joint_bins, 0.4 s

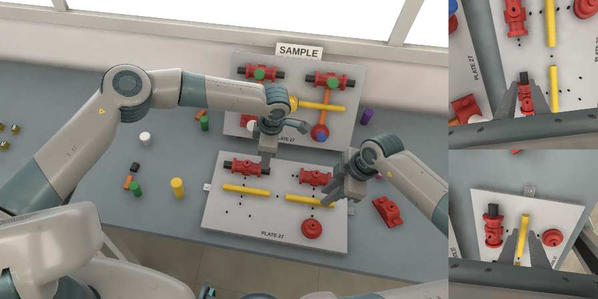R joints 81 75 -90 113 -84 73 -53, 500 -399 70, 2 26 -97, -100 2 -1, 24. L joints 97 -16 -110 64 106 -74 -14, 584 -217 79, 0 1 -100, -100 0 0, 28. Torso joints 722. Base. Camera 14 -218 964, 55 12 -83, 18 -98 -2

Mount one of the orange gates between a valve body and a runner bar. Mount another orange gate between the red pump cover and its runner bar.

147 106 140 125 137 159 134 49 144 152 129 138 138 114 159 55 127 128 128 128
